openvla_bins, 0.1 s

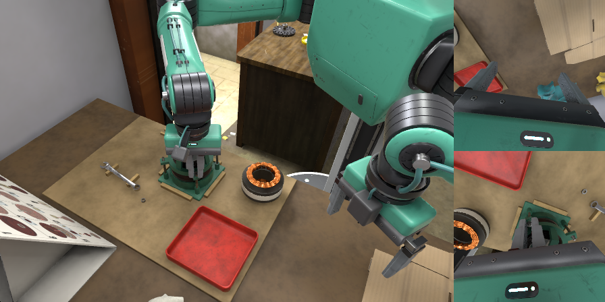R -70 46 713, -2 72 70, -100 0 -3, 9. L 207 132 492, -2 72 70, 46 62 -63, 110. Base. Camera 1446, 2 -72 -69

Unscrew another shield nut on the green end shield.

128 128 128 128 134 134 55 128 128 128 128 128 128 255 128 128 128
